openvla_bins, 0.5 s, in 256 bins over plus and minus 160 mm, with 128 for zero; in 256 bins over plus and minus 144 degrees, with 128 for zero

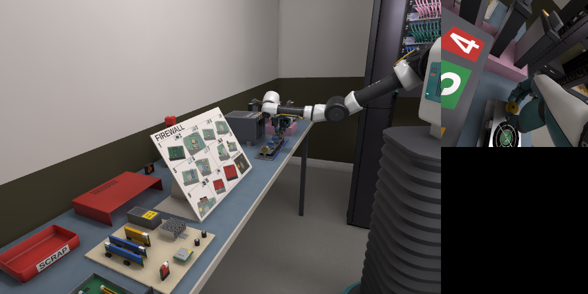R 324 -81 1418, 6 94 34, 70 -29 65, 19, tips 15 31 124, 24 64 125, 6 66 125, -10 40 64, -21 39 57. Base. Camera 479, -6 -94 -34

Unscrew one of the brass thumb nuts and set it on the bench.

129 128 128 125 87 113 10 127 131 127 127 126 127 128 126 127 128 128 125 128 129 126 128 128 128
